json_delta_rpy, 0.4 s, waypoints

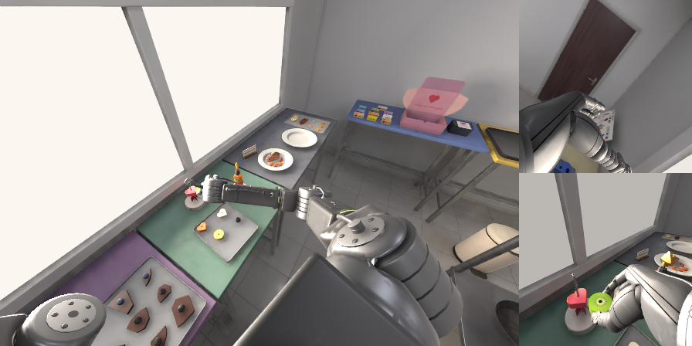R 625 -206 154, 51 38 -77, 59 -81 0, 15, tips 13 20 104, 12 59 105, 5 37 53, -8 35 47, -18 35 43. L 360 506 537, 68 70 -22, 72 -69 5, 81, tips 13 10 103, 18 -89 104, 3 -90 105, -11 -90 102, -24 -88 86. Base. Head -42 43. Camera 115 -57 690, 54 -49 -68, -68 -74 0

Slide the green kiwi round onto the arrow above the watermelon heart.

{"right": {"position": {"x": 68.6, "y": -9.5, "z": 35.5}, "rotation": {"roll": 0.0, "pitch": -0.3, "yaw": -0.1}, "grip": 0.00, "thumb": {"thumb_x": 3.2, "thumb_y": 32.1, "thumb_z": -13.0}, "index": {"index_x": 5.6, "index_y": -31.3, "index_z": -13.2}, "middle": {"middle_x": 0.0, "middle_y": 0.0, "middle_z": -0.1}, "ring": {"ring_x": 0.0, "ring_y": 0.3, "ring_z": -0.4}, "little": {"little_x": 0.3, "little_y": 0.0, "little_z": -0.1}}, "left": {"position": {"x": -0.1, "y": 0.1, "z": 0.0}, "rotation": {"roll": 0.0, "pitch": -0.1, "yaw": 0.0}}, "base": {"forward": 0.1, "left": -0.1, "turn_left": 0.0}}
